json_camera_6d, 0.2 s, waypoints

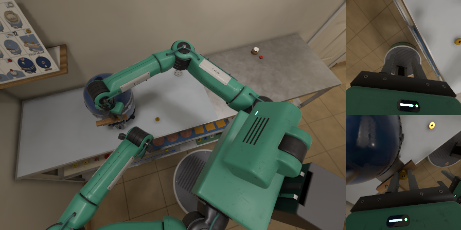R -270 5 787, 0 42 91, 97 22 -10, 23. L -136 176 822, 0 42 91, 45 -81 37, 46. Base. Camera 940, -1 -41 -91
{"right": {"position": [-0.270, 0.005, 0.787], "rotation": [0.243, -0.881, 0.406, 0.970, 0.220, -0.104], "gripper": 0.023}, "left": {"position": [-0.136, 0.176, 0.822], "rotation": [-0.891, -0.412, 0.189, 0.454, -0.811, 0.370], "gripper": 0.046}, "base": [0.000, 0.000, 0.000]}

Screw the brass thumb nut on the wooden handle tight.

{"right": {"position": [-0.271, 0.005, 0.787], "rotation": [0.650, -0.693, 0.311, 0.760, 0.588, -0.279], "gripper": 0.000}, "left": {"position": [-0.136, 0.177, 0.822], "rotation": [-0.891, -0.412, 0.189, 0.454, -0.811, 0.370], "gripper": 0.046}, "base": [0.000, 0.000, 0.000]}
